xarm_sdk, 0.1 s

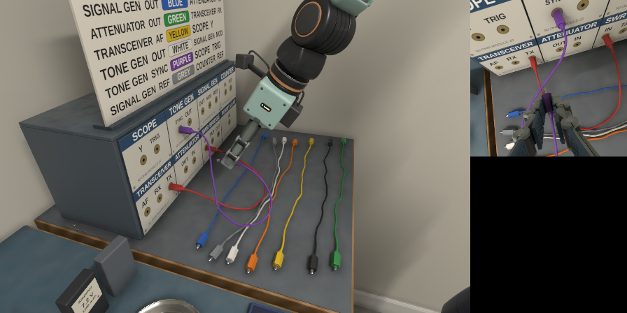R 542 103 151, 49 14 -86, 29 -96 0, 14. Camera 235 477 440, 54 -67 -51, -79 -62 -3
arm.set_servo_cartesian([542.3, 102.9, 150.8, 179.8, -31.0, 16.7])
arm.set_gripper_position(88)

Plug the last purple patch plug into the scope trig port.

arm.set_servo_cartesian([575.5, 138.9, 170.8, 179.7, -31.7, 17.2])
arm.set_gripper_position(3)
